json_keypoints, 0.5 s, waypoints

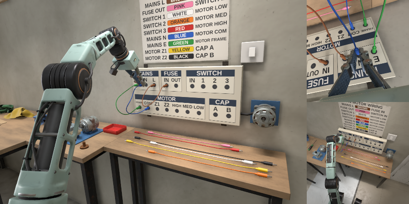R 713 194 284, 67 0 -74, 0 100 0, 10. Base. Camera -86 -352 412, 83 50 -23, 50 -86 -6
{"arm": {"points": [632.4, 194.2, 372.8, 713.1, 178.7, 284.1, 713.1, 209.1, 284.0]}, "base": [0.0, 0.0, 0.000]}

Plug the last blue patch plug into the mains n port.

{"arm": {"points": [645.8, 192.8, 370.4, 726.1, 182.4, 281.4, 726.2, 202.4, 281.3]}, "base": [0.1, 0.0, 0.000]}
